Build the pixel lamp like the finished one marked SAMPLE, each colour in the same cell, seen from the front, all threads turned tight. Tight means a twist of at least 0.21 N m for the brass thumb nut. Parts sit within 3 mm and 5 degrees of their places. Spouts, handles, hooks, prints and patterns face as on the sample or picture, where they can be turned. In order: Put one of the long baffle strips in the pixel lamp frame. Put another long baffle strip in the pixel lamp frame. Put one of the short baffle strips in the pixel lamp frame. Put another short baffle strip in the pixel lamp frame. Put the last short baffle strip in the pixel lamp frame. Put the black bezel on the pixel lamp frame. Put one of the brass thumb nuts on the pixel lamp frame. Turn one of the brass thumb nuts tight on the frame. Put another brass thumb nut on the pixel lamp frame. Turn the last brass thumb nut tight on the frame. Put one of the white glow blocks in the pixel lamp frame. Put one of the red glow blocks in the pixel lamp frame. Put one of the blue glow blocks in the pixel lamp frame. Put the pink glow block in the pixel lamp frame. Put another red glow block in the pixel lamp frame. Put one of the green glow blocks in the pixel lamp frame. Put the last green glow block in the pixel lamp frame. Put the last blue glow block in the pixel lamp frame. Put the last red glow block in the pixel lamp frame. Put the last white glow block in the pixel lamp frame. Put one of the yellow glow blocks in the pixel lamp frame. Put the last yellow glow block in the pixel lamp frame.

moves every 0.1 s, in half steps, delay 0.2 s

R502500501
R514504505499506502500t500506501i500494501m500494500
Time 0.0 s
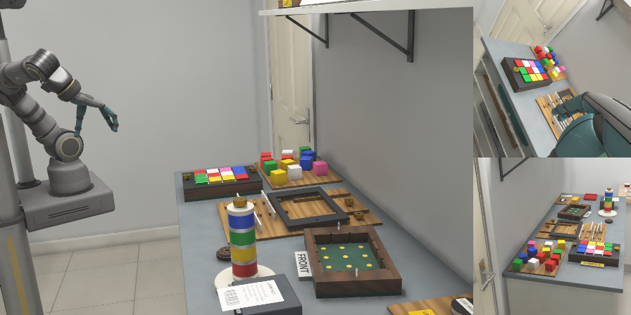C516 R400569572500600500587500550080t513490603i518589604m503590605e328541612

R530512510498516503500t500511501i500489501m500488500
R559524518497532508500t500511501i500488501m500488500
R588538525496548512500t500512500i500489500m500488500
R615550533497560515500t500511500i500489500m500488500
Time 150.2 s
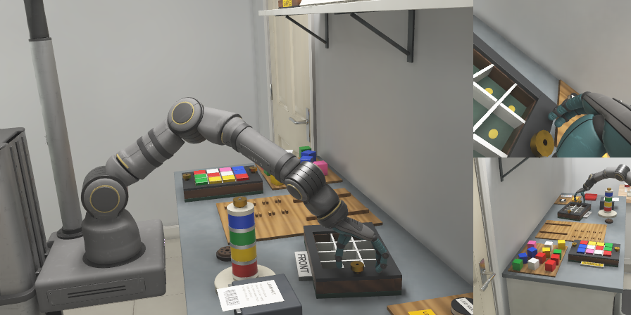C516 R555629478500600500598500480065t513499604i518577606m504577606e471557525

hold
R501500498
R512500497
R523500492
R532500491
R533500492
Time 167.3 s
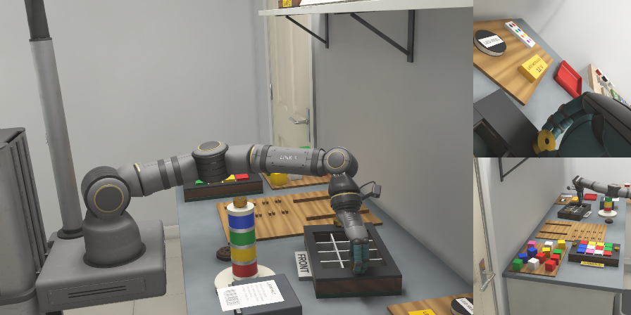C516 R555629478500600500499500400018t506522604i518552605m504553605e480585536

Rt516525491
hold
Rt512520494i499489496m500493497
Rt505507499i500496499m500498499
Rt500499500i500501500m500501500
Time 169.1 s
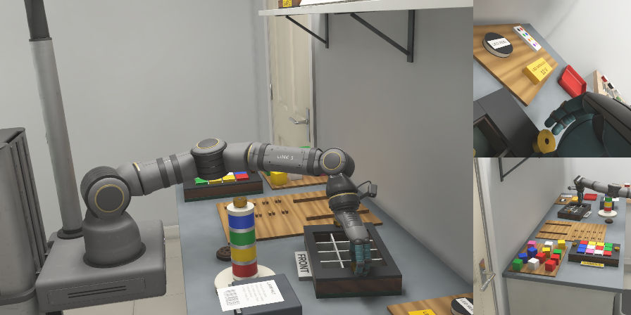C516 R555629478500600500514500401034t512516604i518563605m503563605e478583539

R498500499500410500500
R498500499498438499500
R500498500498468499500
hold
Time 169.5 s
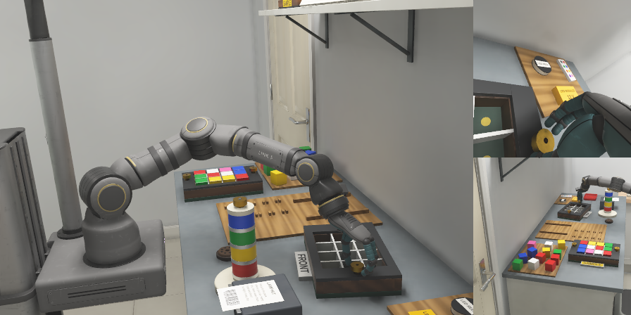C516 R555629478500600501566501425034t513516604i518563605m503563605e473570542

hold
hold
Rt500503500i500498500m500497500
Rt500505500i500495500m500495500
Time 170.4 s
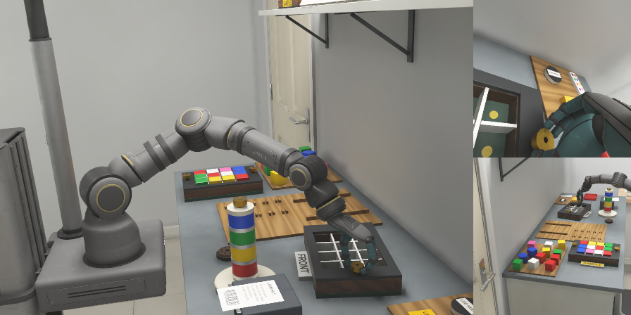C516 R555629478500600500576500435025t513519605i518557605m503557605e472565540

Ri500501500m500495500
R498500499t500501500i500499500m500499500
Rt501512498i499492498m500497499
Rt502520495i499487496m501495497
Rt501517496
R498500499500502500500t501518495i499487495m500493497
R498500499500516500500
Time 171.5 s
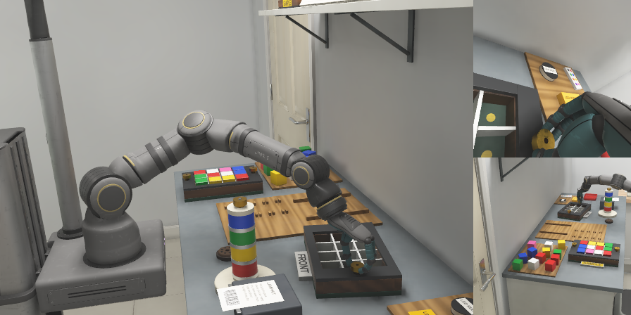C516 R555629478501600500568500427020t511520604i518553605m503553605e473568541

R497500498499550502500t506525491
R497498498499550502500t508524492
R495498496500550500500
R495498496500550500500t511524492m500489495
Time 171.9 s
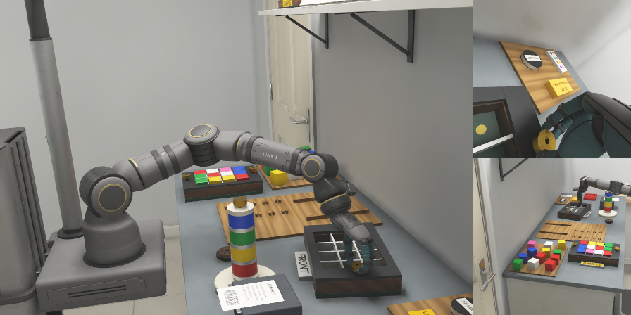C516 R555629478500600500544500410018t507522604i519552605m503553605e475577544

R497498498500550500500
R498498499500548500500t512524492m500493497
R498498499500546500500t513524491
R500498500500532500500
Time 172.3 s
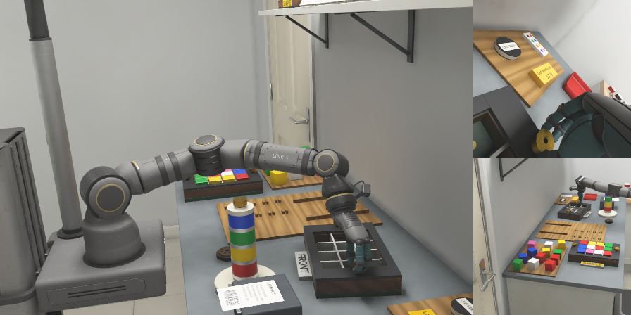C516 R554629478500600500515500401016t506522603i519552605m503551604e478583541

Rt516524491
hold
Rt518524491i498484493
hold
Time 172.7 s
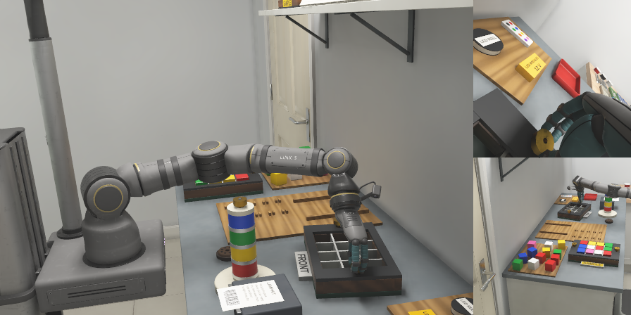C516 R554629478500600499498499400016t505523603i519552605m503551604e480585535

Rt513519494i498487495m501495498
Rt505506499i498496499m500499500
R503496500t499499500i499500500m500501500
Rt500498500i499501500m500502500
Rt501498500i500502500m500502500
R500496500t501498500i500502500m500502500
R500492500t502495500i500506500m500507500
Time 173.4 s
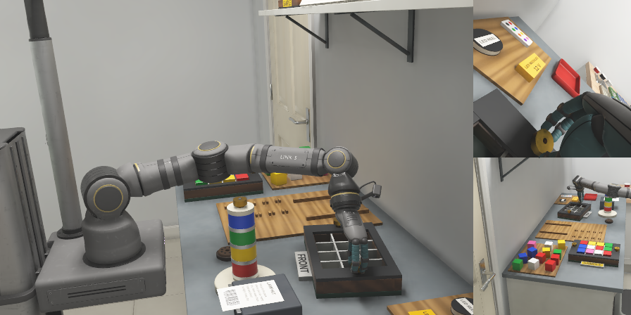C516 R554629478500600499498499400019t504521603i520553605m503552605e480585535

R500482500t506489501i499512500m500513500
R501470498t506486501i499516500m501517500
R500460497t506485501i498517500m501517500
R498456499t503490500
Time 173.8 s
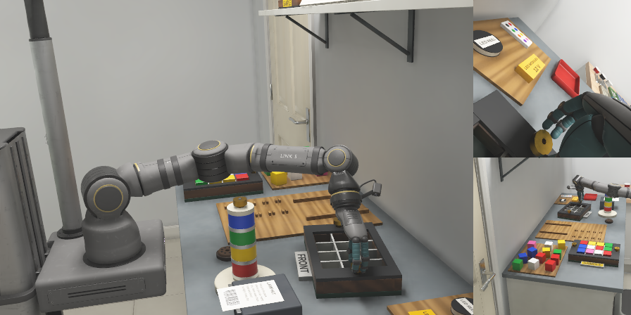C516 R554627478500600500498500400031t506516603i520560605m503559605e480585535

R500468500t502495500
hold
hold
hold
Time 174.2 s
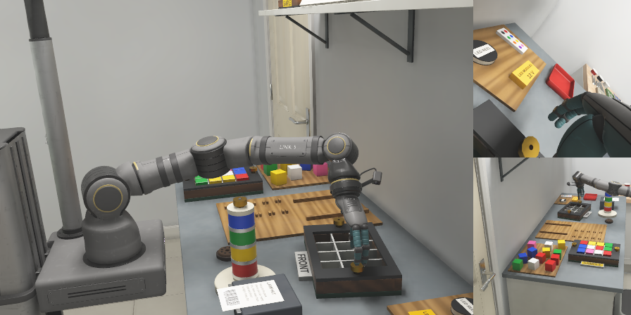C516 R554620478500600500498500400061t512502604i518576605m503576605e480581534

R498500499
B500504500
B500511500
B500521500
B500530500
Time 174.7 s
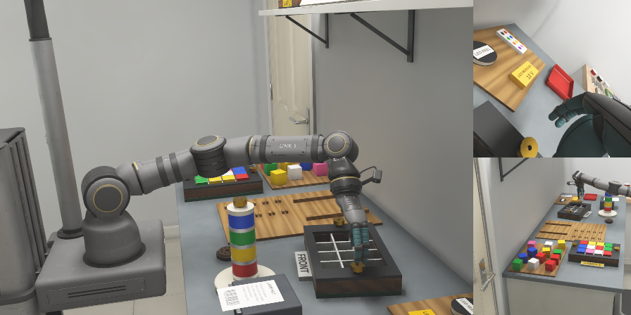C516 R554620478500600500498500400062t512502604i518576605m504576605e480581534

B500538501
B500545501
B500552501
B500559500
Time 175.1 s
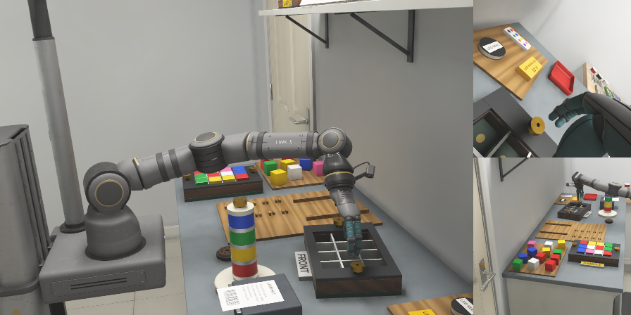C516 R553620489500600500498500400062t512502604i518576605m504576605e478581545

B500564500
B500569501
B500572501
R500498500 B500574501
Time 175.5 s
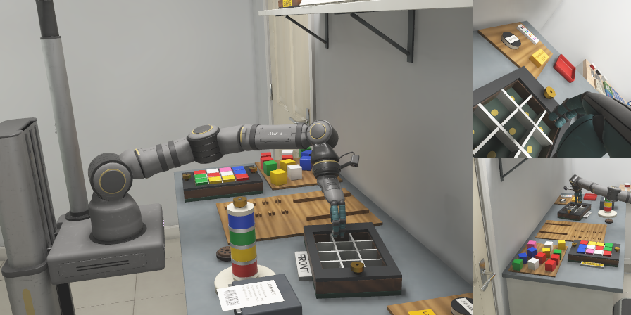C516 R549620512500600500498500400062t512502604i518576605m504576605e474581568

B500575501
B499576501
B499576500
B500574500
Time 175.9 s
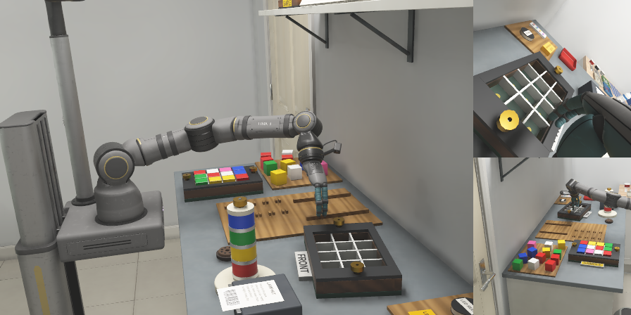C516 R545620542500600500498500400062t512502604i518576605m504576605e470581597

B500570501
B500566501
B500562501
B500556500
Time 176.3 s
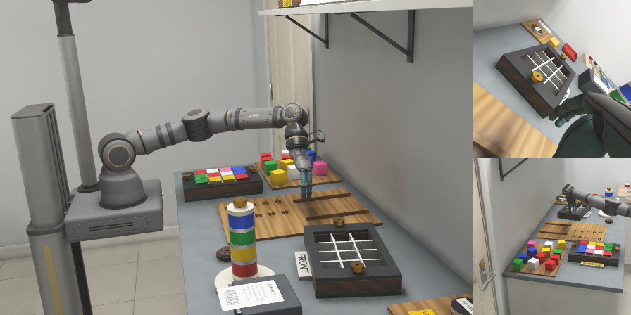C516 R540620572500600499498499400062t512502604i518576605m504576605e465581627

B500549500
B500542500
B500535501
B500526501
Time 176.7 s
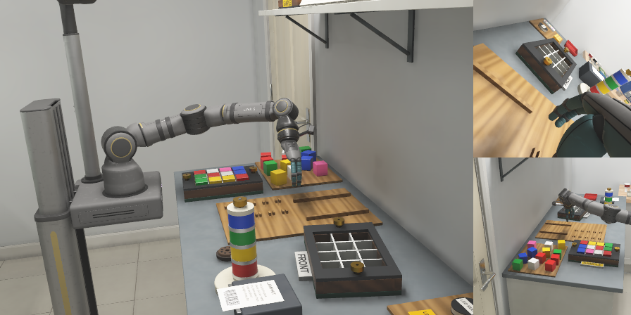C516 R536620595500600499499499400062t512502604i518576605m504576605e461581650

B500517500
B500508500
hold
hold
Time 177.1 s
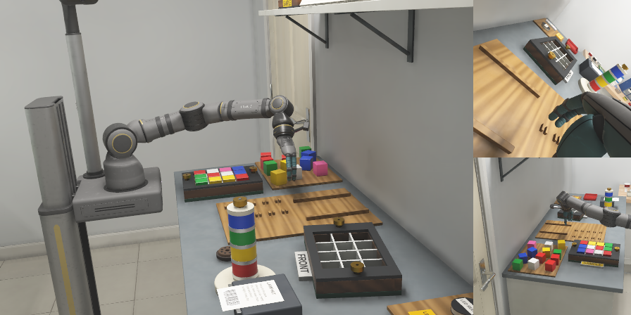C516 R534620607500600499499499400062t512502604i518576605m504576605e459581661

R501500516500490500500
R502500538498478499500
R505500574497460500500
R506498599497446500500
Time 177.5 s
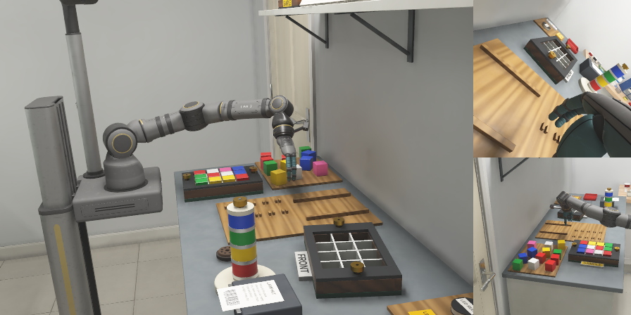C516 R534620607500600500500500400062t512502604i518576605m504576605e458581662

R509500623496430499500
R508500638496422499500e432468596
R508502645497418498500e428468584
R508500645497418498500
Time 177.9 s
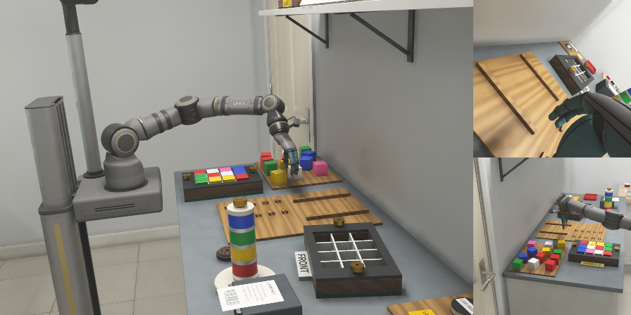C516 R535620623501600498530498405062t512502604i518576605m504576605e452577677

R509500643497422498500
R510500644497428498500
R510502644498442496500
R509502646498454496500
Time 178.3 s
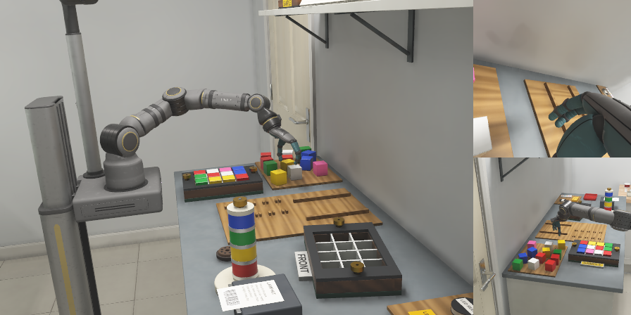C516 R537620649504600496572495431062t512502604i518576605m504576605e439571690

R509500646498464496500e475512527
R510500644498470496500e482522524
R510502644501472496500e489528522
R510506642501472496500
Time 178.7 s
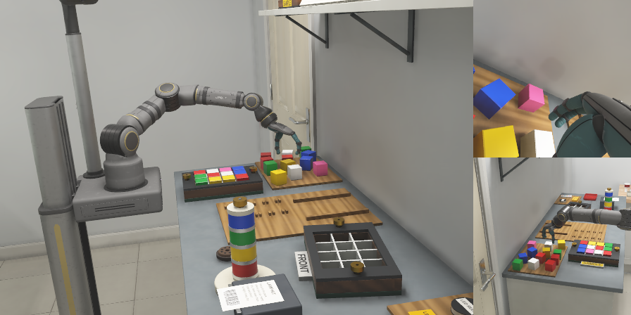C516 R539621675507600496590492457062t512502604i518576605m504576605e433569695

R509508633501474496500
R508514618500478497500
R507522585500484497500
R505526551501490498500
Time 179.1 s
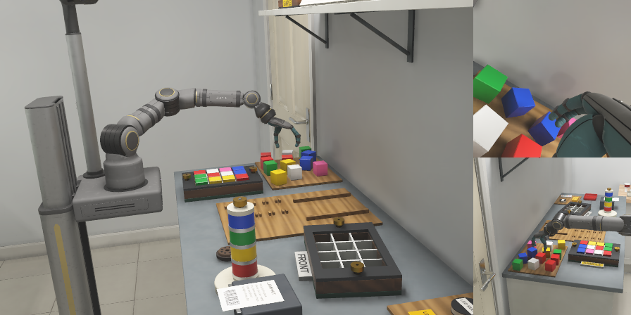C516 R540622701510599497596489474062t512502604i518576605m504576605e432574698

R502520521
R500510507
hold
hold
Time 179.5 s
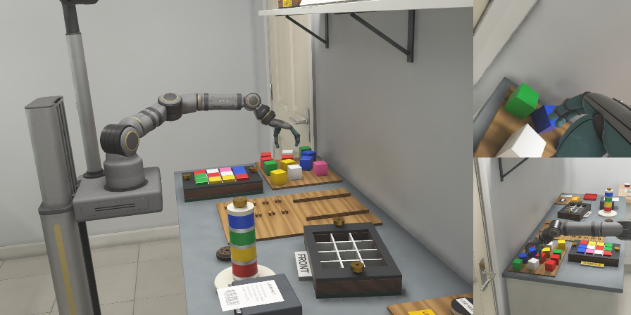C516 R541626713511599497597488481062t512502604i518576605m504576605e433578698

hold
hold
hold
R501496498
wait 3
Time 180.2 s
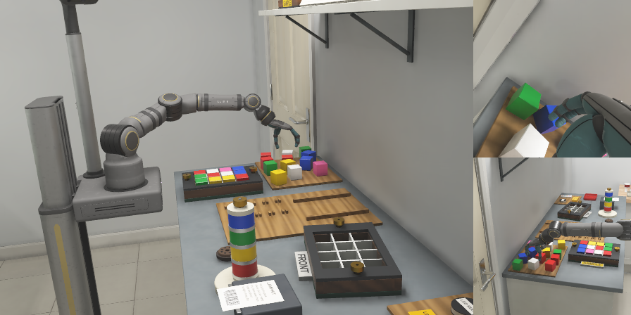C516 R541626713512599498597488481062t512502604i518576605m504576605e433578698

R502516497500498500500t501505500i500497500m500497500
R505530496500496500500t501507500i500495500m500495500
R505540496i500495500m500495500
R502534497t500506500i500495500m500495500
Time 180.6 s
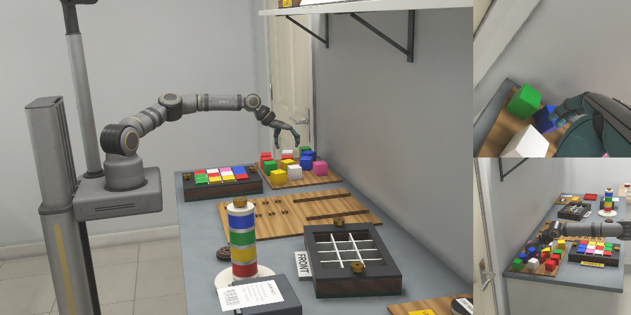C516 R541627713512599498598488482058t513504604i518575605m504575605e433578698

R501522498t500505500i500495500m500495500
Rt500505500i500495500m500495500
Rt500504500i500495500m500495500
R500500497t500504500i500495500m500495500
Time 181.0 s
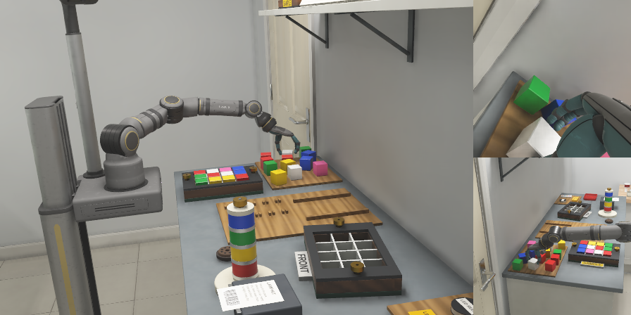C516 R542633713512599498598488483045t513511604i518569605m504569605e434581698

Rt500504500i500495500m500495500
Rt500499500i500499500m500498500
Rt500504500i500498500
Rt500510498i500495499m500498499
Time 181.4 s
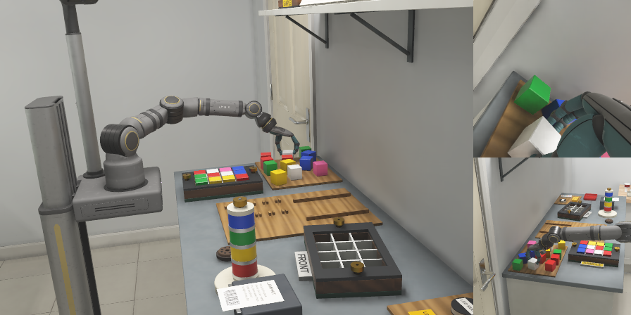C516 R542633713512599498598488483038t513513604i518564605m504564605e434581698

Rt501515498i500492499m500497499
hold
Rt501514498i500491499m500495499
Ri500490498m500494499
hold
R501498498i499490498
R501490498
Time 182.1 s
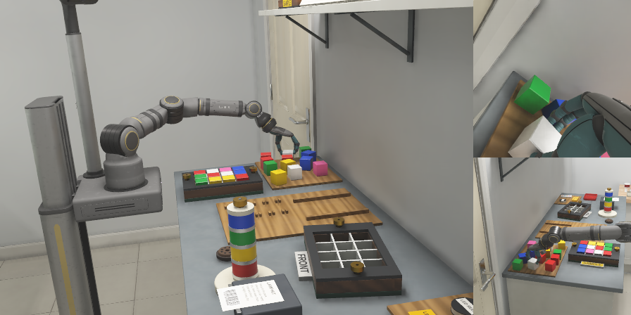C516 R542633713512599498598488483036t513515604i518564605m504564605e434581698

R501478498
R500460497
R500446497
R500430497
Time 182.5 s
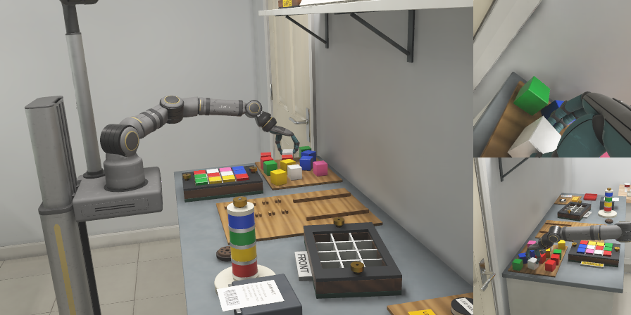C516 R542632713512599498598488483036t513515604i517563605m503564605e434580698

R501422498e502478491
R500432497
R500448497
R501470498
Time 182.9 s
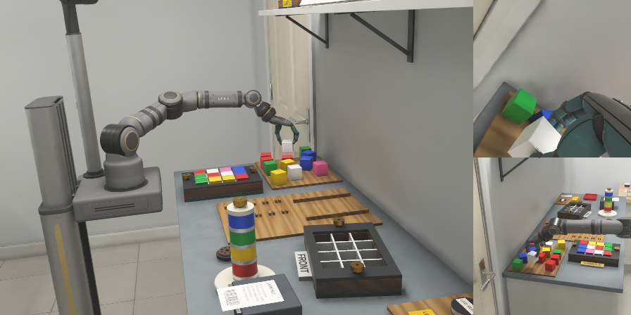C516 R542621713512599498598488483036t513515604i517563605m503564605e434576697

hold
hold
hold
R498498499
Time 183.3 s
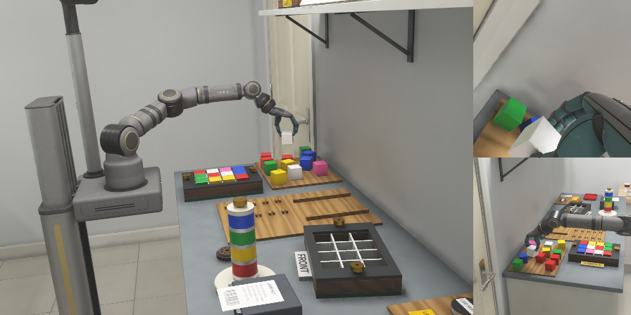C516 R542614713512599498598488483036t513515604i517563605m503564605e435574696

hold
B500498500
B500490500
B500477499
B500463499
R502498491 B500452499
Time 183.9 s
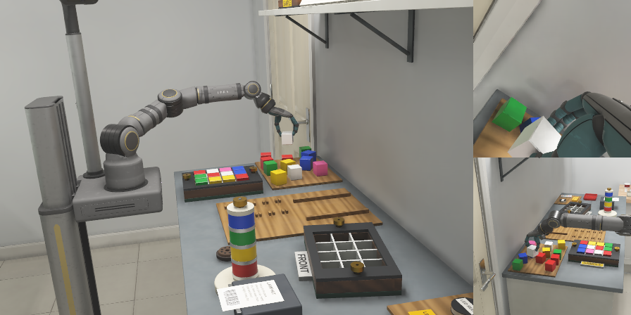C516 R542614712512599498598488483036t513515604i517563605m503564605e435574695

B500443499
B500437498
B500432498
B500430498
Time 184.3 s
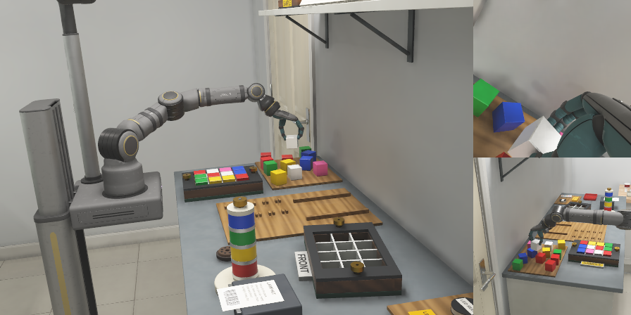C516 R545614694512599498598488482036t513515604i517563605m503564605e438574677

B500431498
B500434498
B500440499
B501448499
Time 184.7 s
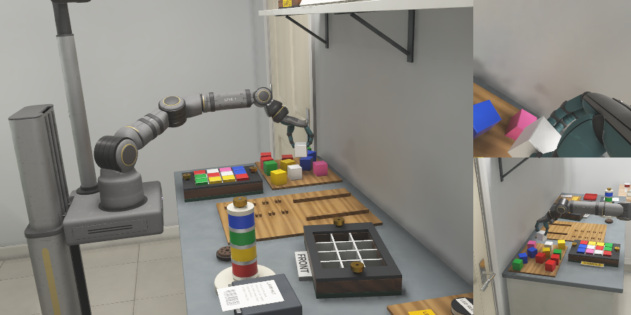C516 R550614665512599498598488482036t513515604i517563605m503564605e442574649

B501459499
B500470499
B500483499
hold
